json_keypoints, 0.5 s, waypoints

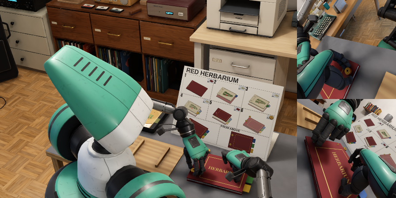R 534 37 27, 7 33 -94, 18 92 34, 30, tips 16 16 107, 16 78 108, 6 44 75, -10 40 66, -22 39 60. L 426 117 34, 0 1 -100, 4 100 1, 25, tips 15 -27 124, 23 -67 125, 6 -67 125, -10 -43 56, -22 -42 51. Base. Camera -260 -785 1131, 41 72 -56, 84 -53 -7
{"right": {"points": [526.6, -3.1, 139.4, 529.9, 13.9, 18.0, 539.0, 60.0, 35.0], "thumb": [16.1, 15.8, 106.9], "index": [16.0, 77.8, 107.8], "middle": [6.2, 43.7, 74.5], "ring": [-9.6, 40.4, 66.2], "little": [-21.5, 39.1, 59.7]}, "left": {"points": [426.5, 115.1, 153.6, 426.9, 138.8, 33.9, 425.2, 94.3, 33.4], "thumb": [14.6, -27.5, 123.7], "index": [23.1, -67.0, 124.9], "middle": [6.3, -67.1, 125.3], "ring": [-9.8, -43.1, 56.0], "little": [-21.7, -41.6, 50.6]}, "base": [0.0, 0.0, 0.000]}

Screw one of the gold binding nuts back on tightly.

{"right": {"points": [526.5, -4.8, 133.9, 529.3, 12.8, 12.6, 538.6, 59.6, 30.2], "thumb": [15.7, 13.7, 106.4], "index": [16.0, 77.7, 107.9], "middle": [6.2, 43.7, 74.6], "ring": [-9.6, 40.4, 66.3], "little": [-21.4, 39.1, 59.9]}, "left": {"points": [424.8, 114.2, 154.5, 406.8, 131.3, 34.6, 441.6, 97.5, 34.4], "thumb": [14.6, -25.9, 123.7], "index": [23.1, -68.4, 124.9], "middle": [6.3, -68.6, 125.3], "ring": [-9.7, -40.2, 62.7], "little": [-20.9, -38.6, 56.1]}, "base": [0.0, -0.1, 0.000]}
